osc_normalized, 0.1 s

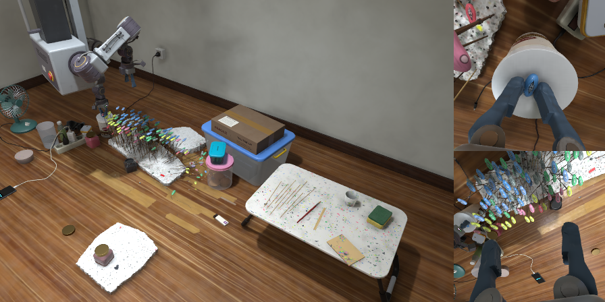R 311 -5 492, 0 0 -100, 0 -100 0, 72. L 234 323 162, 0 0 -100, -38 92 0, 13. Base. Camera -386 -1649 1306, 52 61 -60, 77 -64 2

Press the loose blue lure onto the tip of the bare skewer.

[0.000, 0.000, 0.000, 0.000, 0.000, 0.000, -1.00, 0.000, 0.000, 0.038, -0.002, -0.013, -0.055, 0.71, 0.000, 0.000, 0.000]
